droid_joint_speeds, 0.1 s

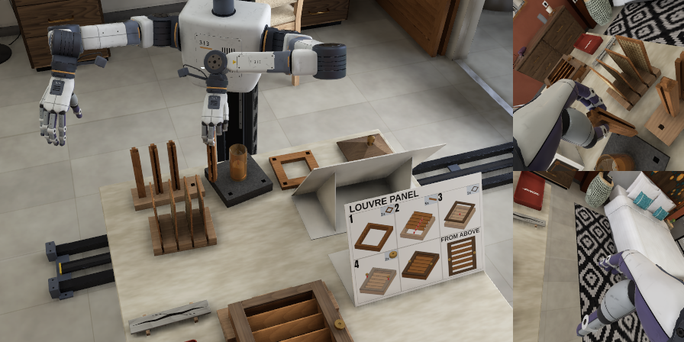R joints 106 42 -75 75 -105 86 -148, 668 -273 1132, 0 0 -100, 100 0 0, 96, tips 15 -12 123, 21 106 124, 4 106 125, -13 107 122, -28 104 102. L joints 117 31 -99 121 76 -87 98, 482 67 1010, 0 0 -100, -99 -13 0, 18, tips 15 -31 124, 24 -65 125, 7 -65 124, -10 -42 56, -22 -42 51. Torso joints 600. Base. Camera 1735 462 2125, -71 -14 -69, -21 98 2

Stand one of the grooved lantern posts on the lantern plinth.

[0.00, 0.01, 0.00, 0.00, 0.00, 0.00, 0.00, 0.00, 0.000, 0.000, 0.000, 0.000, 0.000, 0.000, 0.000, 0.000, 0.000, 0.000, 0.000, 0.000, 0.000, 0.000, 0.000, 0.02, 0.63, -0.03, 0.18, 0.00, 0.51, -1.02, 0.96, 0.000, 0.000, 0.000, 0.000, 0.000, 0.000, 0.000, 0.000, 0.000, 0.000, 0.000, 0.000, 0.000, 0.000, 0.000, -0.001, 0.000, 0.000, 0.00]
